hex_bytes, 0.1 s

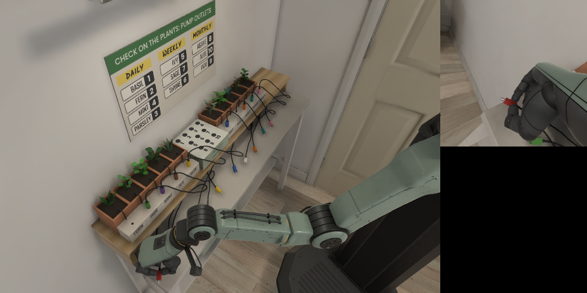R -175 853 312, -4 100 -7, -100 -5 -4, 0, tips 22 41 128, 25 67 131, 8 52 83, -14 50 74. Base. Camera 884, 0 72 70, 100 0 0

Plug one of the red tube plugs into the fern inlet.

7E182275C7B16ED7B5FEF7FE80E7FB800800800800800800800800800800800800
